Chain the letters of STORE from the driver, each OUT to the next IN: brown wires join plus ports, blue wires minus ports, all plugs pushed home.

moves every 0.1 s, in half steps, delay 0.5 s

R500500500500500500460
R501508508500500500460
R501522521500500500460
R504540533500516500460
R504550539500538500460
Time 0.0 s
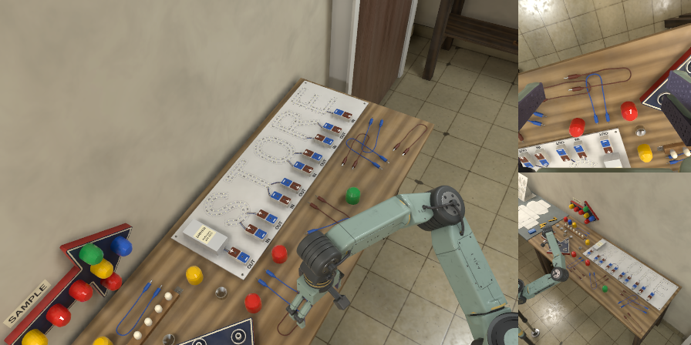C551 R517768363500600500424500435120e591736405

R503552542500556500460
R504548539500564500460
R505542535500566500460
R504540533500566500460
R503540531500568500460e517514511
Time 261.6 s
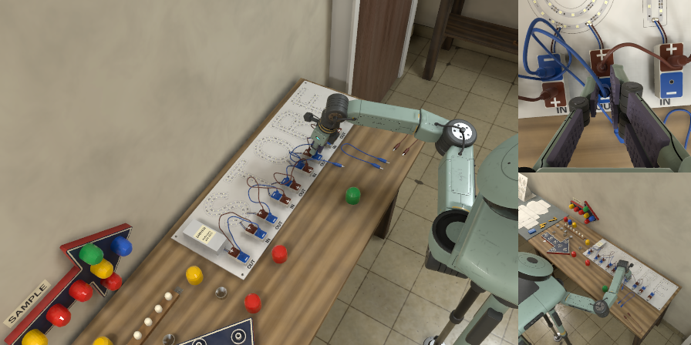C551 R528806520478596517562500578012e628762484

hold
R502502499503500501500
R501504497507500502500
R502510499505500502500
R502518499
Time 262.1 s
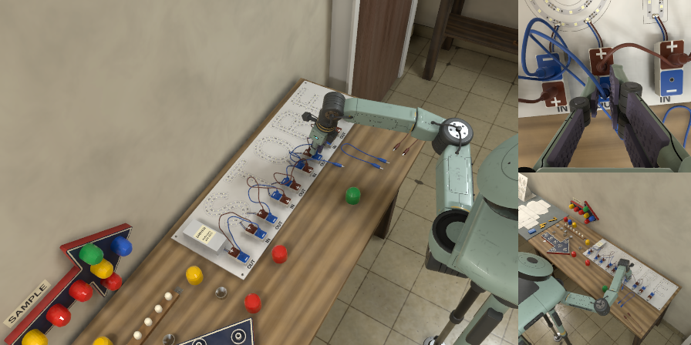C551 R528806520480597516563500578011e626761484

R503526501
R503532501
R503534501
R502534499
R502530499
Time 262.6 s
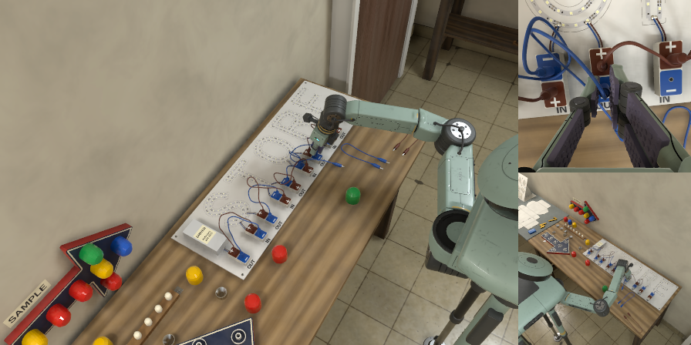C551 R529806519478596520563498578011e628761483

hold
hold
R502512499
R502498499
R502494499
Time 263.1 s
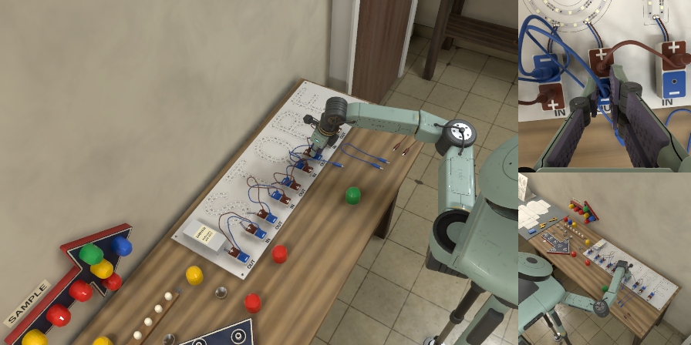C551 R528808520477595520563499578011e628763484

hold
hold
R504492499500500500510
R504492499500500500506
hold
hold
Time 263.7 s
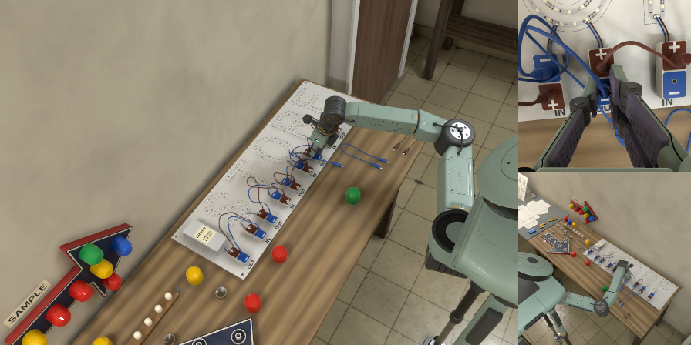C551 R528808520478596519563499578011e628762484

R502494499
R507480495
R517468489498492494505
R530466482494476485500
R538474481491460476500
R537488484486452475500
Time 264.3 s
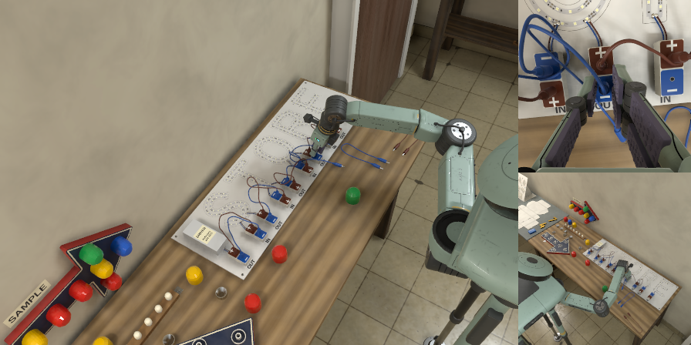C551 R529807519478596519563499578017e628762483

R537502484485454476500
R541514484486460480500
R540518487491472486500
R533520492
R521514494
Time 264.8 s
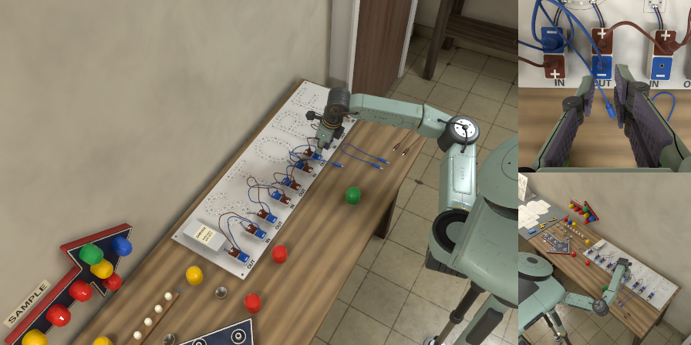C551 R535800516485598513549496587022e629757482

hold
R502502499
hold
hold
R498518501499500498500
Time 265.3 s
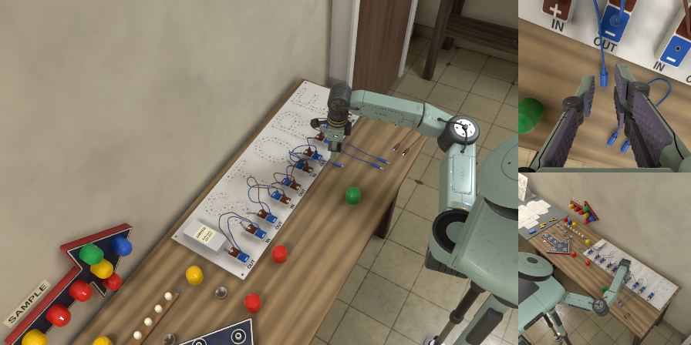C551 R545803513497600501521500598022e630758482

R496538500499500496500
R496548500498500494500
R497548499500500494500
R500538500
R500526500
R500512500
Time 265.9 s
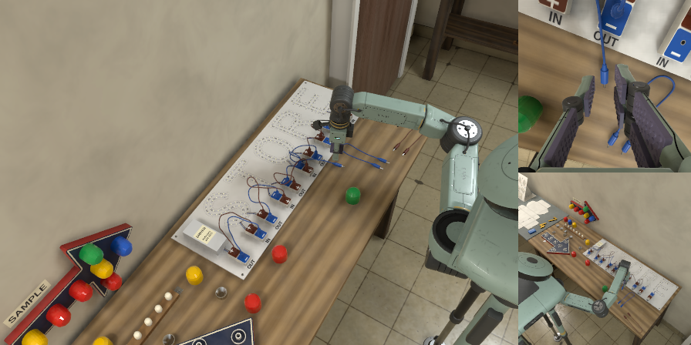C551 R546805512498600501521500598022e631759482

hold
hold
R500500500500500500488
hold
hold
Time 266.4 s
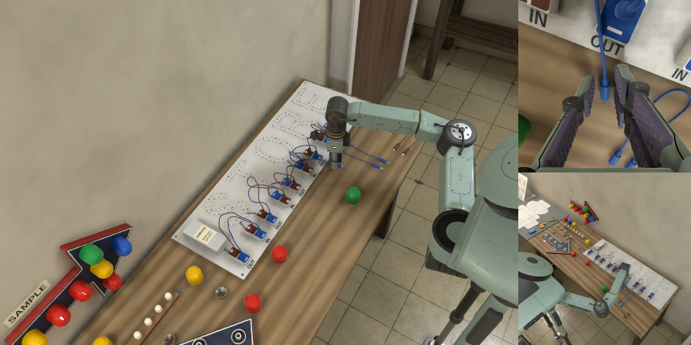C551 R545815512502600500521500598022e629763483

hold
hold
hold
hold
hold
R501478502
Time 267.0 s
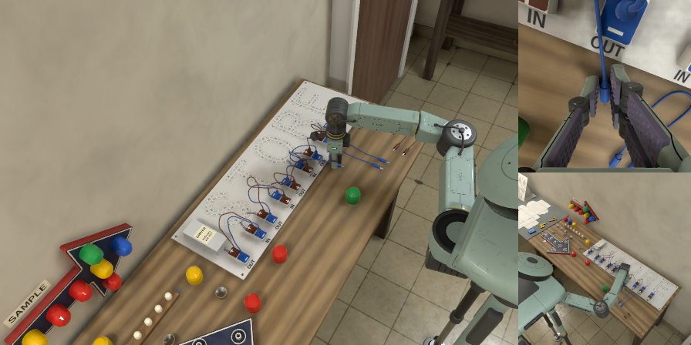C551 R545816512502600500521500598012e629763483

R501454502501500502500
R500422504506506511500
R498402511512512521500
R498392522519518533500e552478478
R496400534523520543500e562496477
R494422553523522549500e562516479
R491450574522522552500e556538483
R487494584520522552500e548574491
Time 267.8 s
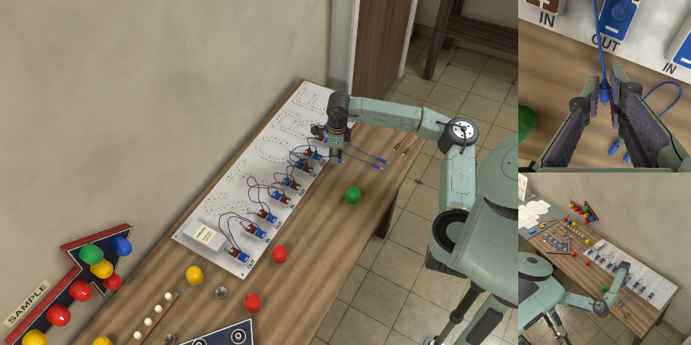C551 R545807513499600502523499597011e630759482

R483538579516520549500e543596490
R480570561514516544500e537604490
R480578537510512533500e527598486
R484566519506506517500e512568491
R488552509
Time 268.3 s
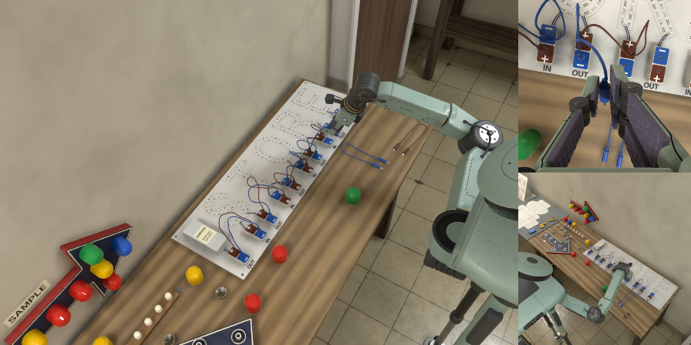C551 R544784524463590524542493590011e645760477

R495528504
hold
R502502499
hold
hold
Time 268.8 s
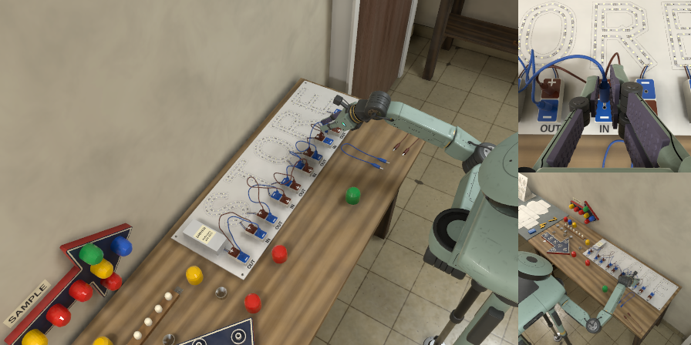C551 R539798538441570539555500584011e652782475

hold
R501504497
R503508497
R504508499
R502508499
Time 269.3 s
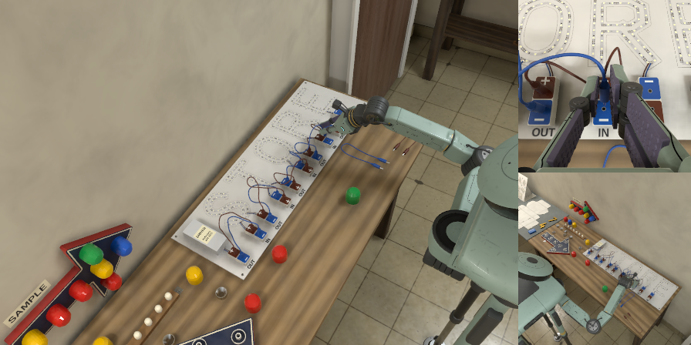C551 R539802539441570539555500584011e652784475

R500510500
R500510500
R500506500
R501504497
hold
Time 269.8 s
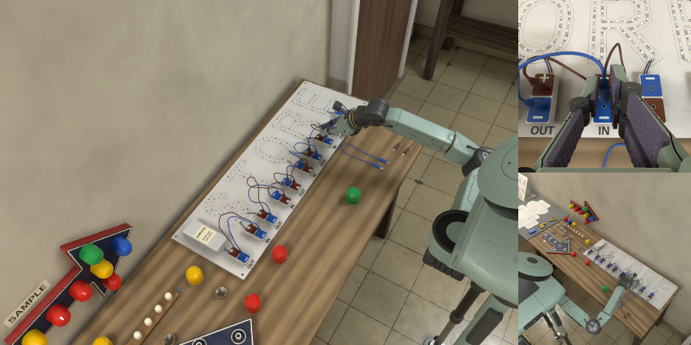C551 R539803538441570539555500584011e652785474

R502502499
hold
hold
hold
R505502496497500497500
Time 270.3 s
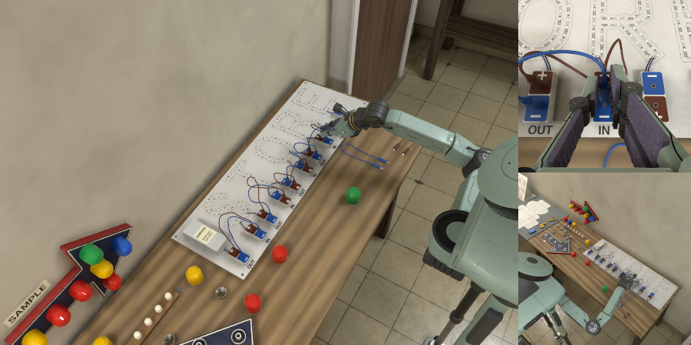C551 R539805538441570539555500584012e653786474

R509502495495500493500
R509502495491500486500
R506504498486500480500
R502502499484500474500
R500502500483502472500
R498502501481508473500
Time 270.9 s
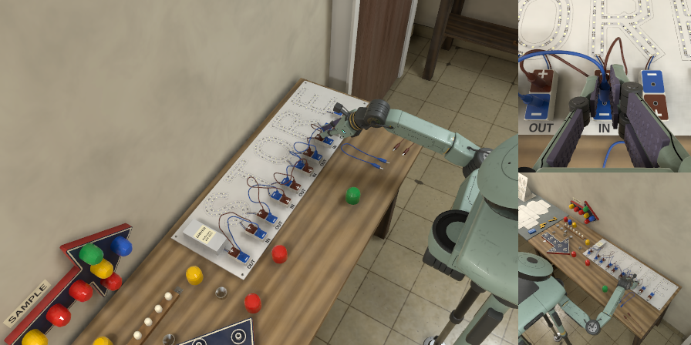C551 R540805538441571539555500584012e653786474

R498502501482514475500
R498502501486514480500
R498500501491512486500
R498500501495506493500
hold
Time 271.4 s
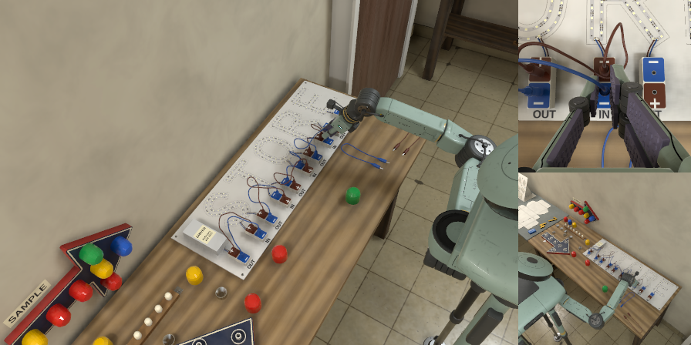C551 R541805537457586528556500583012e646776478

hold
R500500500500500500494
R500500500500500500494
R500500500500500500494
hold
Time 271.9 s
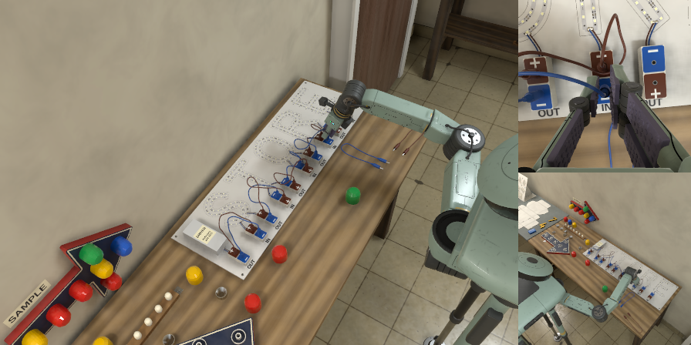C551 R540805537472593523563500578011e636767482

hold
hold
hold
hold
R498502501497500497500
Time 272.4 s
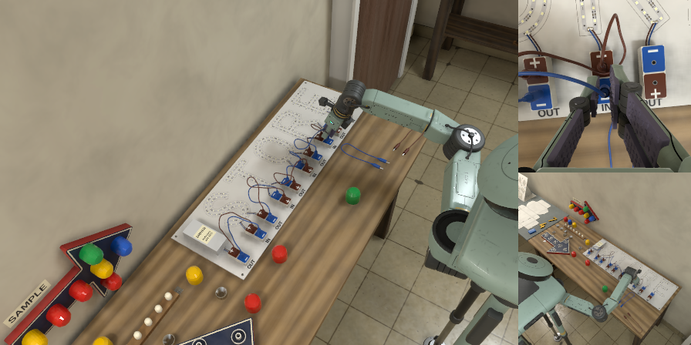C551 R540805537472593523563500578011e636767482

R499506503493500494500
R498512501
R500518500
R500522500
R500526500
R500530500
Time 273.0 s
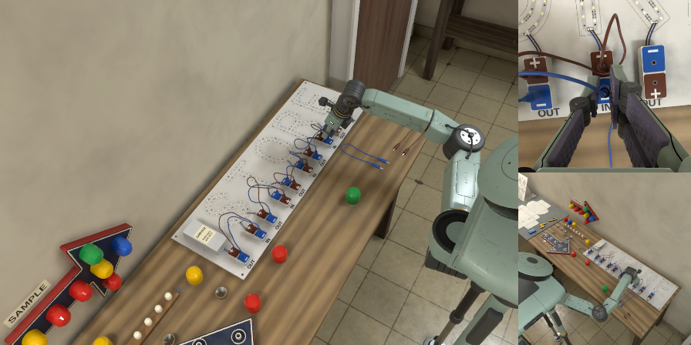C551 R540805538473594522563500578011e635767482

R500528500
R500528500
hold
hold
R500512500
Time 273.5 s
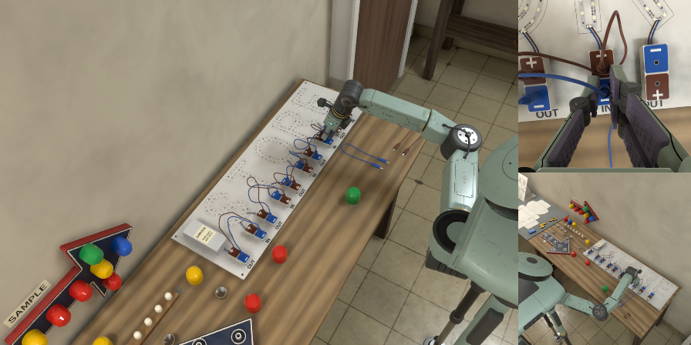C551 R540808538474594521563500578011e634768483

R500498500
R500496500
R500494500
hold
hold
R500494500500500500510
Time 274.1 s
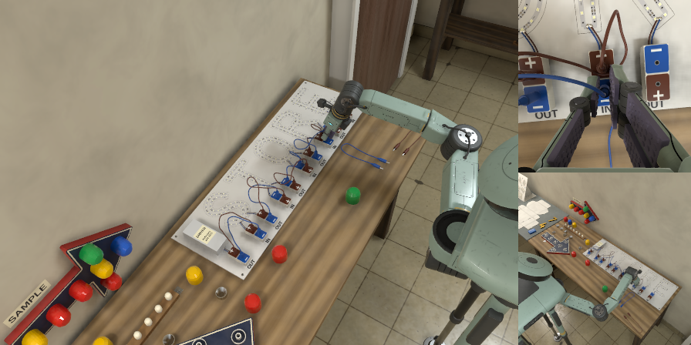C551 R540808538474594521563500578011e634768483

R500494500500500500506
hold
hold
R503494497
R508474493
R515444490500500500505
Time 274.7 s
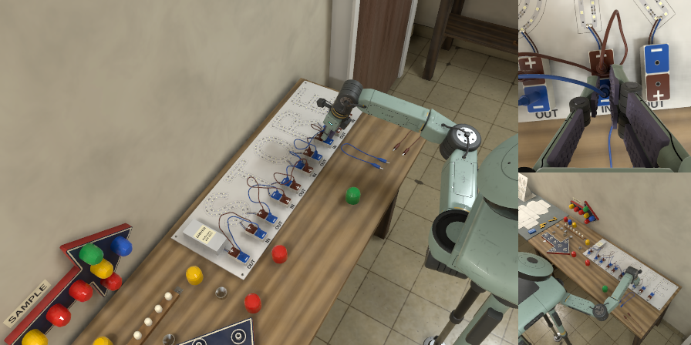C551 R540807538475595520563500578013e633767483

R522418485
R526400484499500496500
R528390483495498493500
R544404479492496490500
R568424470491496486500
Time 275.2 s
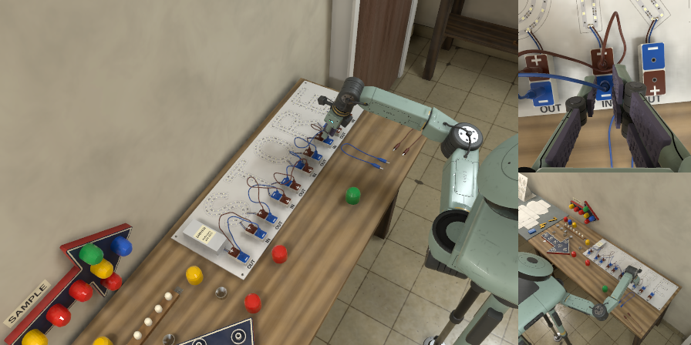C551 R541804537475595520563500578017e634766482

R590454462491496486500
R603480455488496485500
R603514455488494485500
R594546460488494485500e568500464
R580576468488496485500e560508467
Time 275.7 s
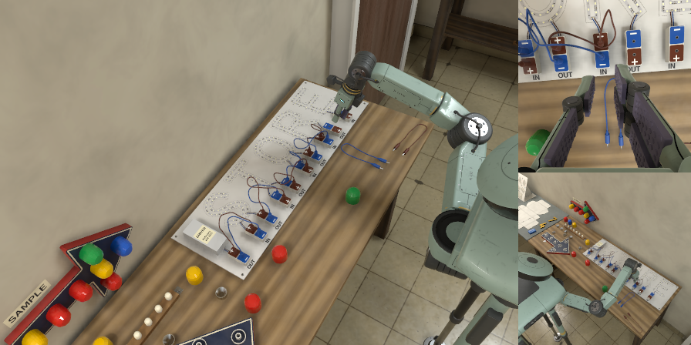C551 R551777532479596516562500579022e635752479

R564596472488496485500
R545604479489496489500
R533600485493498492500
R522580492496498495500
R511554496
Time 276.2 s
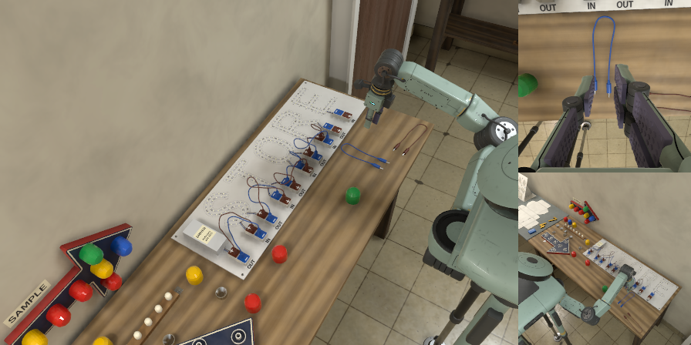C551 R576779521491599507558499581022e650748471

R506530498499500498500
R502514499
hold
hold
hold
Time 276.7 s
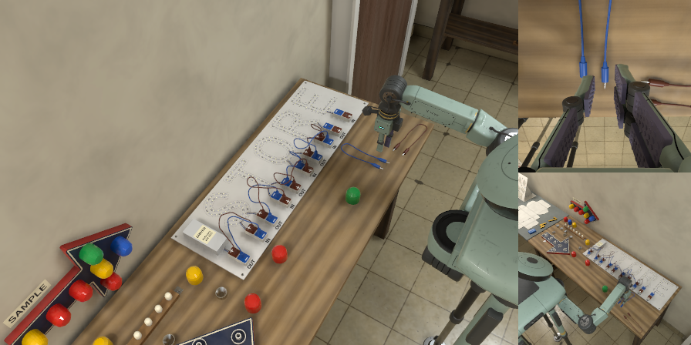C551 R586803517499600501556500583022e660757467

R500518500
R500536500
R498548501
R498546501
R497538499
R500526500
